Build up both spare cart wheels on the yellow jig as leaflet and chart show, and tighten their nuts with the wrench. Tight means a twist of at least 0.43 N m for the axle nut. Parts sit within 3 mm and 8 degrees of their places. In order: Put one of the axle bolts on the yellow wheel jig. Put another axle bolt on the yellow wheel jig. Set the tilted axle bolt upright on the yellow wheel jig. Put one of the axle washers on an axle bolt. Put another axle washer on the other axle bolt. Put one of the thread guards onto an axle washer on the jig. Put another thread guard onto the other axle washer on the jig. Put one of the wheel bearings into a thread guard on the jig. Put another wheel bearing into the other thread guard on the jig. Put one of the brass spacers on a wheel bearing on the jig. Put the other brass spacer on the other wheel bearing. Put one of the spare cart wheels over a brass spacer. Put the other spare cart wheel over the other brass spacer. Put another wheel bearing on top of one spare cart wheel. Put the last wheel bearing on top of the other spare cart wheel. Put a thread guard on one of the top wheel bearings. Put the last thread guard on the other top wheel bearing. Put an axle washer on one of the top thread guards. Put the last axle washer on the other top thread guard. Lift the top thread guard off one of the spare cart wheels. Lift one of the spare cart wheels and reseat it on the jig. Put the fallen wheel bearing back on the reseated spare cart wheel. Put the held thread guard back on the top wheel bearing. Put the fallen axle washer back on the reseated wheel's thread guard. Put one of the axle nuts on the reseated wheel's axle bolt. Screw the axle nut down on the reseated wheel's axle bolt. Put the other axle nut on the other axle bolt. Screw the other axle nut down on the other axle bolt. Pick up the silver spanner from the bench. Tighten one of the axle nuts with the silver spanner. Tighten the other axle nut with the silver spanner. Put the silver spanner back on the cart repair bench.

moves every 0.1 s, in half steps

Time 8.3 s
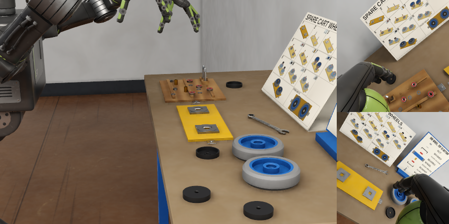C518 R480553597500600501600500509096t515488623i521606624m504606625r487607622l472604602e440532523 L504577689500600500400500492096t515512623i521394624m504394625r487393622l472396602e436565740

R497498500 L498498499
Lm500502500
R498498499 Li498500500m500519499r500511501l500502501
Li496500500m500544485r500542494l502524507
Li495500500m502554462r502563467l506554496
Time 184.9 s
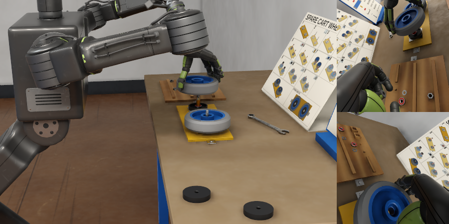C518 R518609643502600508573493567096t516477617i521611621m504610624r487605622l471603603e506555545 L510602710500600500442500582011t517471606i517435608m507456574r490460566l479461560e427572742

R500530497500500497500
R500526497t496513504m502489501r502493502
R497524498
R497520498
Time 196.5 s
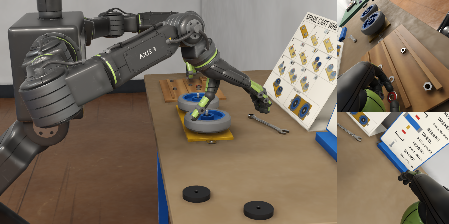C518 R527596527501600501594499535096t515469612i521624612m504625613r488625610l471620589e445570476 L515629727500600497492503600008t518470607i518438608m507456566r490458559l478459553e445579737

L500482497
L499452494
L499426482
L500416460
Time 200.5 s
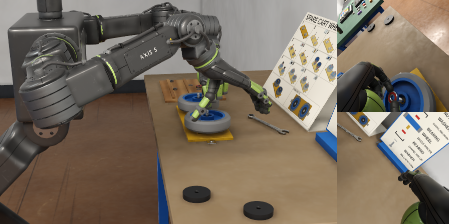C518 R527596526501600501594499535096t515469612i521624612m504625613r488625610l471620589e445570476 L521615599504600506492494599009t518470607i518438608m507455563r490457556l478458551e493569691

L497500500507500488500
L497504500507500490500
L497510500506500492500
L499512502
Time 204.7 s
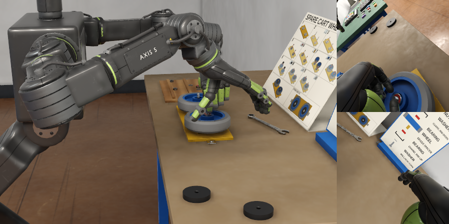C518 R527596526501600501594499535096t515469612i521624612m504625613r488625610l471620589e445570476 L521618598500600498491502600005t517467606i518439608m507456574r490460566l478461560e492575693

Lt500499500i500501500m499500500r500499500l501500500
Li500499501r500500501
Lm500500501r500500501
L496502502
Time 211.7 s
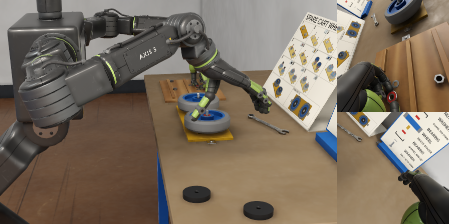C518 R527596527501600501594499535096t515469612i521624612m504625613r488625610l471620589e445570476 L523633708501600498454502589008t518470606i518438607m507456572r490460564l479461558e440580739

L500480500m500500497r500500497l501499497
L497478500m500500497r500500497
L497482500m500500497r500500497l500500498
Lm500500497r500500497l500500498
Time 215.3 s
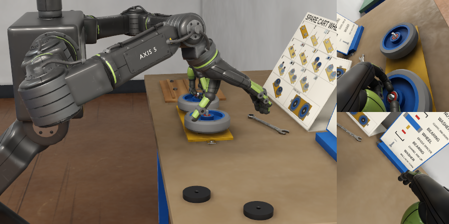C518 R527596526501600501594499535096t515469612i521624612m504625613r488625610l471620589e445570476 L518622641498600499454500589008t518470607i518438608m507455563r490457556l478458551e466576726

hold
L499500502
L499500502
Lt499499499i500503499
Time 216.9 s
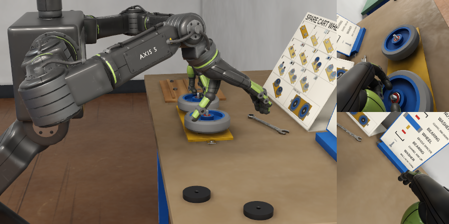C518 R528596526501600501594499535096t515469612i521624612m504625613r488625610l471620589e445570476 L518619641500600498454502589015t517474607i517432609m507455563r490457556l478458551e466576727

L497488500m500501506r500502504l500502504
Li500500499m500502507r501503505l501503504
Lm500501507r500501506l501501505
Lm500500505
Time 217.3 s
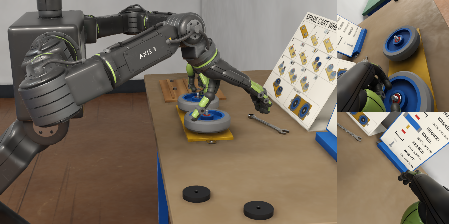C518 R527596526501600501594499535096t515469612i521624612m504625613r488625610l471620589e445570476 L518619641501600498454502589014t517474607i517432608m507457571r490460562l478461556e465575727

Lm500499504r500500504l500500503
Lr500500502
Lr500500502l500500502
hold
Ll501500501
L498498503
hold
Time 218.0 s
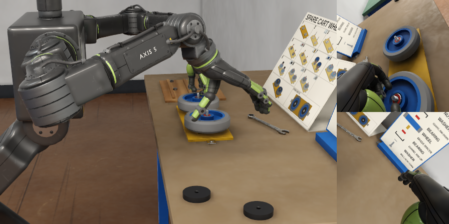C518 R527596526501600501594499535096t515469612i521624612m504625613r488625610l471620589e445570476 L518619641501600498454502589015t517474607i517432608m507456574r490459566l479461559e465575727

Lt500495500i500505500
hold
Li501505500
Li500504500
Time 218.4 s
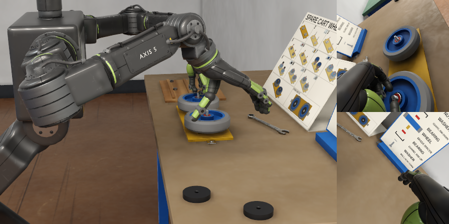C518 R527596526501600501594499535096t515469612i521624612m504625613r488625610l471620589e445570476 L518619641501600498454502589008t517470607i518437608m507456574r490459566l479461559e465575727

Lt500499500
Lt500498500
Lt500500499i500503499
Lt500495497i501507497m500500497r500500498l500500498
Lt500499500i500499500m499500500r500501500l500500501
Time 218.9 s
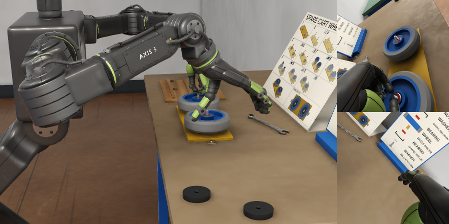C518 R527596526501600501594499535096t515469612i521624612m504625613r488625610l471620589e445570476 L518619641501600498454502589003t517467606i518442607m507456573r490459565l479461559e465575727

Lr500500501l500500501
L497500500m500500502r500500501
L497506500
L497510500
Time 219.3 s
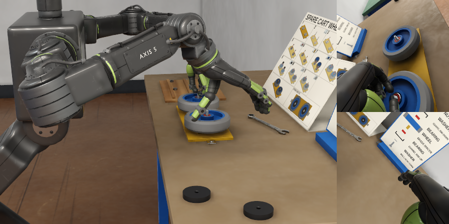C518 R527596526501600501594499535096t515469612i521624612m504625613r488625610l471620589e445570476 L518619641501600498454502589004t517467607i518439608m506456574r490460566l479461560e465576727

L499510502
L499510502
hold
hold
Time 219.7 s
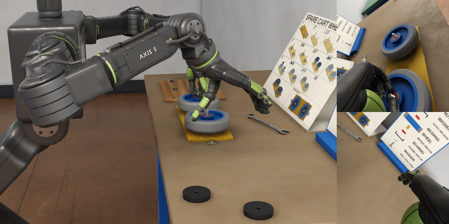C518 R527596526501600501594499535096t515469612i521624612m504625613r488625610l471620589e445570476 L518621641501600498454502589004t517467607i518439608m506456574r490460566l479461560e465577727

hold
Ri500499501m500499500
Rt500504503i501495504m500497502r500491504l500499501
Rt502510507i502489509m501491507r500456506l501482513
Rt500515509i502488509m502486510r501424482l505441513
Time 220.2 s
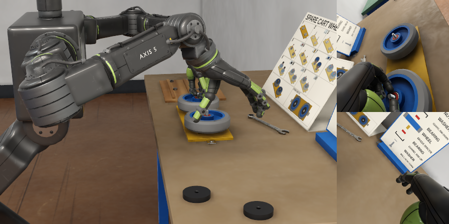C518 R527596526501600501594499535096t516476617i523618619m505619618r488593616l471608599e445570476 L518621641501600498454502589004t517467607i518439608m506456574r490460566l479461560e465577727

Rt500514507i502486507m502485509r502432459l508424485
Rt501509504i501491504r501465454l506444458
Rt502504502r501491473l502480462
Rm500499501r501499491l501498481
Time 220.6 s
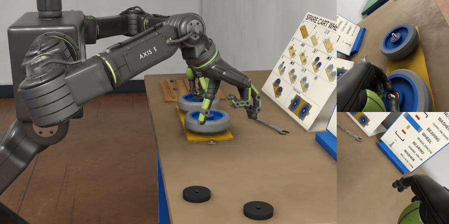C518 R527596526501600501594499535096t517487623i524607624m507606625r489540568l478539564e445570476 L518621641501600498454502589004t517467607i518439608m506456574r490460566l479461560e465577727

Rt499500500r501500498l501500495
Rt498507501i500495501m500495500r500500498l501500497 Lt500504500i499497500
Rt498517501i500485501m500488500 Lt500506500i499495500
Rt499515501i500485501m500488500r500500499
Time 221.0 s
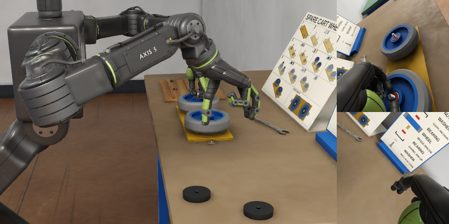C518 R527596526501600501594499535082t515499624i524595626m506598625r490540566l479539560e445570476 L518621641501600498454502589010t517471606i517435608m506456574r490460566l479461560e465577727

Rt500506500i500494500m500489500
Rt500502500i500497500m500495500 Li500499500
Rt500501500m500496500
R497498500 L499496502
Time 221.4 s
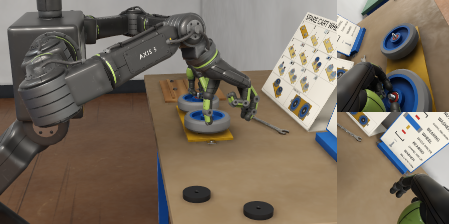C518 R527596526501600501594499535071t515504624i524590625m506590625r490540566l479539560e445570476 L518621641501600498454502589012t517472607i517434608m506456574r490460566l479461560e465577727

R487504488500496500500 L498474503
R471510468500490500500 L496444505e502472501
R457518450500484500500 L496422519e491464506
R449524439500480500500 L493414540500498500500e476466515
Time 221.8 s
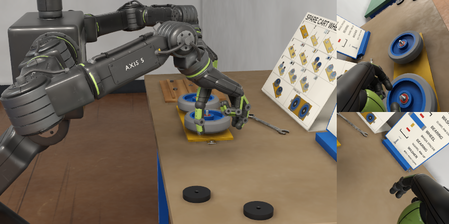C518 R521599518501600501590499543070t515504624i524590625m506589625r490540566l479539560e437573474 L517609644501600498454502589013t517472607i517434608m506456574r490460566l479461560e464572728

R447532437500478500500 L491434566500496500500
R450538440500480500500 L488460589502494501500
R461552453500484500500e442528504 L487482603502494501500
R470564467500488500500e458526506 L488494606500494500500
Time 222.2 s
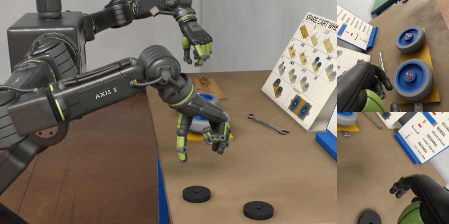C518 R511612505502600502583498556070t515504624i524590625m506589625r490540566l479539560e420581475 L515601666501600498450502586013t517472607i517434608m506456574r490460566l479461560e448570736

R481562478497492500500e469516504 L488500606502494501500
R493550490 L489500604502494501500
R497530498500498500500 L489500604502494501500
L489500604502494501500
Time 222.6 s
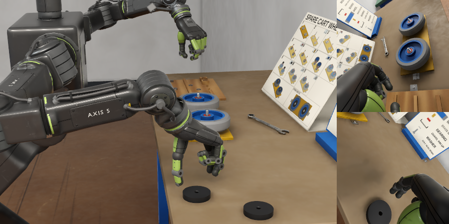C518 R510619504502600501582498558070t515504624i524590625m506589625r490540566l479539560e418582475 L513601686501600499446501584013t517472607i517434608m506456574r490460566l479461560e437572740

L486500605502494501500
R502498501 L487500603502494501500
R502498501 L489500587
L492498567502496501500
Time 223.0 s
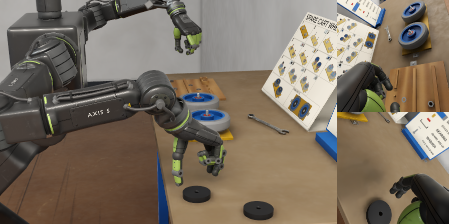C518 R510619504502600501582498558070t515504624i524590625m506589625r490540566l479539560e418582475 L510602707500600500443501582013t517472607i517434608m506456574r490460566l479461560e428572741

L497498538
L499500514
hold
hold
L501498498
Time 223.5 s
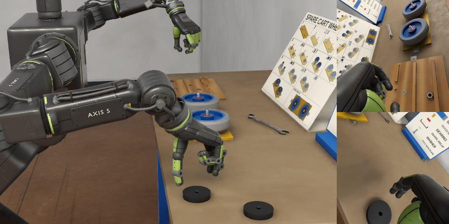C518 R510619504502600501582498558070t515504624i524590625m506589625r490540566l479539560e418582475 L510602710500600500442500582013t517472607i517434608m506456574r490460566l479461560e427572742

hold
hold
R502500501 L504498498
hold
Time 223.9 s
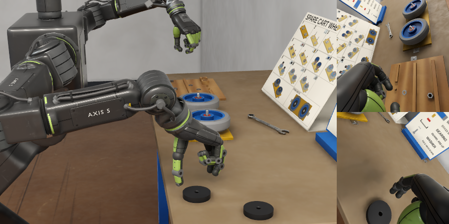C518 R510619504502600501582498558070t515504624i524590625m506589625r490540566l479539560e418582475 L510601710500600500442500582013t517472607i517434608m506456574r490460566l479461560e427572741

hold
hold
R500514500
R502528501
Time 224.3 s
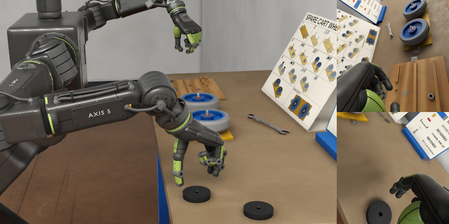C518 R510620504502600501582498558070t515504624i524590625m506589625r490540566l479539560e418582475 L510601710500600500442500582013t517472607i517433608m506456574r490460566l479461560e428572741

R502532501
R500530500
R500524500
R500516500
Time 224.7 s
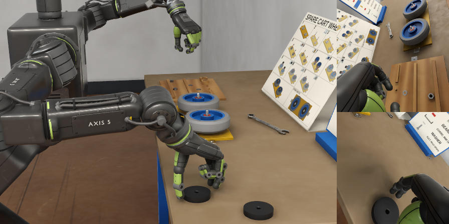C518 R511627504502600501582498558070t515504624i524590625m506589625r490540566l479539560e418581475 L510601710500600500442500582013t517472607i517433608m506456574r490460566l479461560e428572741

R499508502
hold
hold
hold
Rt500506500i500495500m500495500
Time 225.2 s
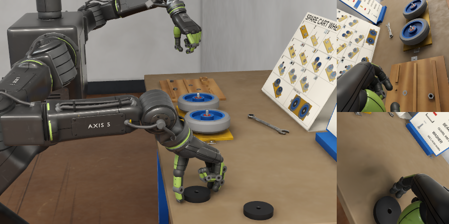C518 R510628504502600501582498558070t515504624i524589625m506589625r490540566l479539560e418581475 L510601710500600500442500582013t517472607i517434608m506456574r490460566l479461560e428572741

hold
Rt500505500i500495500m500495500
Rt500505500i500495500m500495500
Rt500505500i500495500m500495500
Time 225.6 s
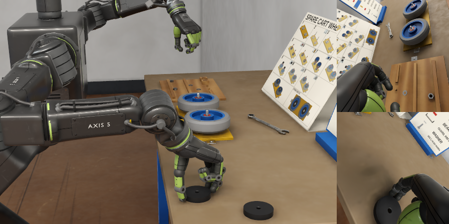C518 R510628504502600501582498558056t515511624i524582625m506582625r490540566l479539560e418581475 L510601710500600500442500582013t517472607i517434608m506456574r490460566l479461560e428572741

Ri500495500m500495500
Rt500499500i500499500m500499500
Rt500505500i500498500m500499500
Rt500511499i499497499m500497499r500500497l500500497
Rt501515499i499495500m500494499l501500497
R500496500t501513499i499494500r500500497
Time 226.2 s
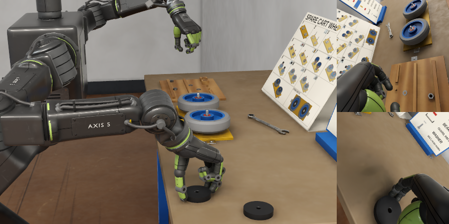C518 R510628504502600501582498558052t515513624i523581625m506581625r490540564l479539557e418581475 L510601710500600500442500582013t517472607i517433608m506456574r490460566l479461560e428572741

R500490500t501513499i500492500m500492499r500500497l501501498
R500486500l501500498
R502484501r500500497l500500498
R502488501i499493499r500500497l500500498
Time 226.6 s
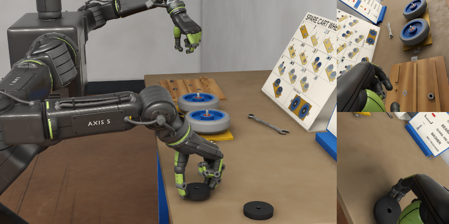C518 R510626504502600501582498558052t515513625i524580626m506580625r490540561l479540555e418581475 L510601710500600500442500582013t517472607i517434608m506456574r490460566l479461560e428572741

R500494500
Rt501514498r500501498l500501498
hold
hold
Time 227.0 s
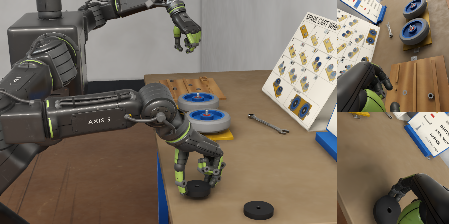C518 R510625504502600501582498558051t515513624i524580625m506579625r490541558l479541553e418581475 L510601710500600500442500582013t517472607i517434608m506456574r490460566l479461560e428572741

R500468503r500501498l500501498
R501436508
R504416525
R503412545r499502499e532496497
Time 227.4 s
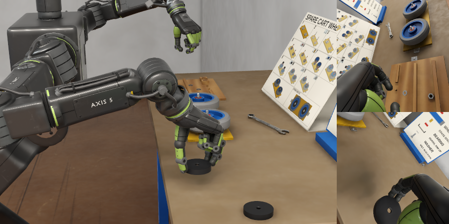C518 R511611508502600501582498558051t515513624i524580625m506579625r490542556l478542551e420580475 L510601710500600500442500582013t517472607i517433608m506456574r490460566l479461560e428572741

R504430571500498500500
R507452590
R506476602499496502500
R506490608
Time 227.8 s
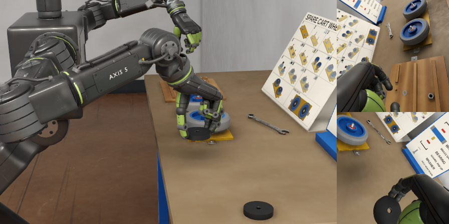C518 R511603528501600500580499560051t515513624i524580625m506579625r490543555l478542551e430577474 L510601710500600500442500582013t517472607i517434608m506456574r490460566l479461560e428572741

R506498608502498501500
R506498608503498500500
R506500605501496498500
R506500605
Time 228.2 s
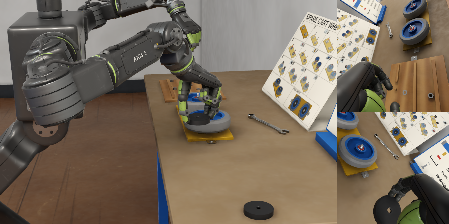C518 R513603552501600500579499561051t515513624i524580625m506579625r490543556l478542551e446570476 L510601710500600500442500582013t517472607i517433608m506456574r490460566l479461560e428572741

R506498608502498501500
R506498608502496501500e599456545
R504498608
R503498605501498498500
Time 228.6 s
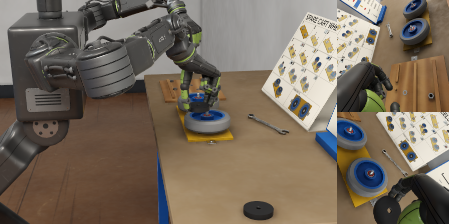C518 R514603576500600500578500563051t515513624i524580625m506579625r490543556l478542551e468561485 L510601710500600500442500582013t517472607i517433608m506456574r490460566l479461560e428572741

R505498606503498500500
R506498605503498500500e584466581
R506498605501496498500
R503498605
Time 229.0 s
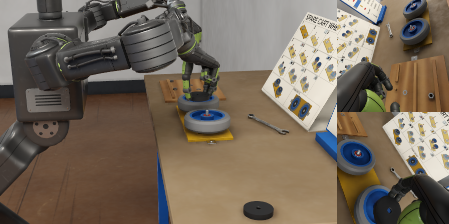C518 R515603599500600500576500565051t515513624i524580625m506579625r490543556l478542551e487554503 L510602710500600500442500582013t517472607i517433608m506456574r490460566l479461560e428573741

R503498605502498501500
R503498605502496501500e554482601
R504498604e544482604
R504498604501498498500e536488605
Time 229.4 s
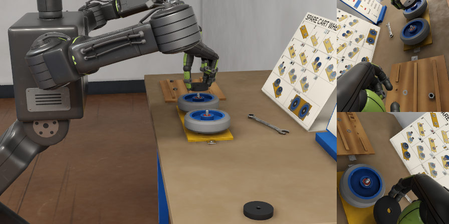C518 R517603623499600500575500566051t515513624i524580625m506579625r490543556l478542551e500550526 L511602710500600500442500582013t517472607i517434608m506456574r490460566l479461560e428572741

R503500602501498498500e529496604
R502504597501496498500e521502598
R503520570e514512571
R501536536e510520540
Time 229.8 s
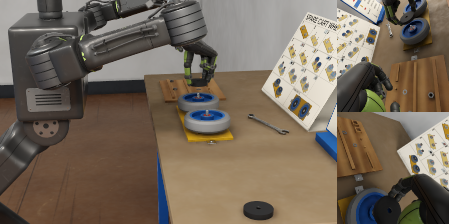C518 R517606641500600500574500568051t515513624i524580625m506579625r490543556l478542551e504550546 L510602711500600500442500582013t517472607i517433608m506456574r490460566l479461560e428572741

R499526512
hold
hold
R500498497
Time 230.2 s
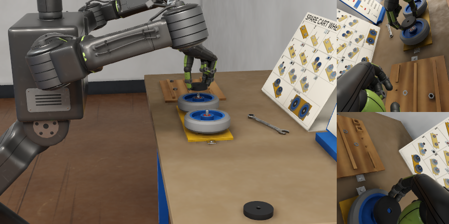C518 R517609642500600501574500568051t515513624i524580625m506579625r490543556l478542551e505552548 L510601710500600500442500582013t517472607i517433608m506456574r490460566l479461560e428572741

R500502497
R498514499
R497526498
R497528498
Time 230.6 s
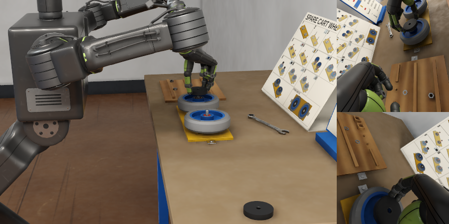C518 R517613642500600501574500568051t515513624i524580625m506579625r490543556l478542551e506554548 L510602710500600500442500582013t517472607i517433608m506456574r490460566l479461560e428573741

R498520496
R497514498
R498512499
R498508499
